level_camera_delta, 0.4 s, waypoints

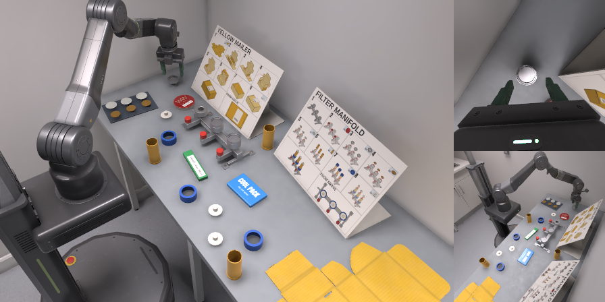R -236 1017 1494, 2 100 8, 99 0 -17, 69. Base. Camera 1087, 0 71 70, 100 0 0

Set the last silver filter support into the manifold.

R494510510501500500500 B500500500
